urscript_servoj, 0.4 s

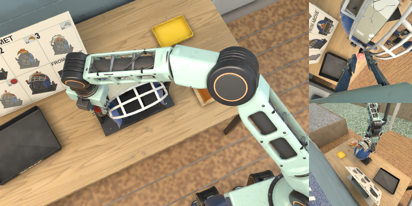R joints -24 56 42 69 -37 68 -82, 460 449 1002, 0 0 -100, -52 -85 0, 32. Torso joints 434. Base. Camera 115 367 1976, 30 -9 -95, -29 -96 0
servoj([-0.4204, 0.9828, 0.7366, 1.2007, -0.6485, 1.1831, -1.4267])
rq_move(197)
set_torso([0.434])
set_base([0.000, 0.000, 0.0000])

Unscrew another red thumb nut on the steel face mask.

servoj([-0.4817, 0.9361, 0.5958, 1.2142, -0.5197, 1.1294, -0.7286])
set_base([0.000, 0.000, -0.0001])
